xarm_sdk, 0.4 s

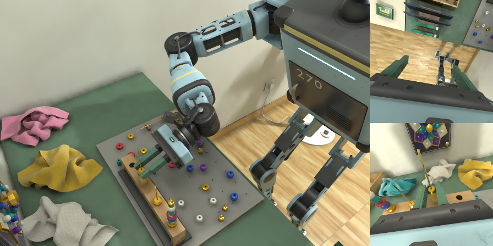R 670 -99 138, 94 -1 -34, -1 -100 2, 22. L 356 325 352, 0 0 -100, 0 -100 0, 110. Base. Camera 821 311 743, -40 -57 -72, -82 57 0
right.set_servo_cartesian([670.1, -98.7, 138.4, 176.7, -70.0, 2.8])
right.set_gripper_position(169)
left.set_servo_cartesian([356.1, 324.7, 352.3, 180.0, 0.0, -0.1])
left.set_gripper_position(850)
base.move(0.0, 0.0, 0.0)

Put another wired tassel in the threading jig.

right.set_servo_cartesian([670.2, -98.5, 125.4, 176.7, -70.0, 2.8])
right.set_gripper_position(95)
left.set_servo_cartesian([356.1, 324.8, 352.3, 180.0, 0.0, -0.1])
base.move(0.0, -0.1, 0.0)
